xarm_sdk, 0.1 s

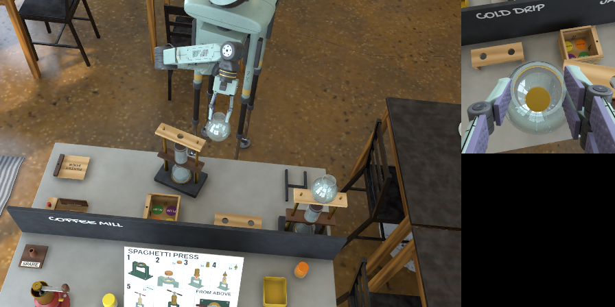R 697 162 459, 59 6 -81, 9 -100 -1, 49. Base. Camera 1743 442 1730, -57 -12 -81, -32 95 8
arm.set_servo_cartesian([697.1, 161.9, 458.7, -179.6, -36.2, 4.8])
arm.set_gripper_position(347)
base.move(0.0, 0.0, 0.0)

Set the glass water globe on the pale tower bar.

arm.set_servo_cartesian([682.3, 115.5, 482.7, -180.1, -35.9, 7.1])
arm.set_gripper_position(272)
base.move(0.2, -0.2, 0.0)
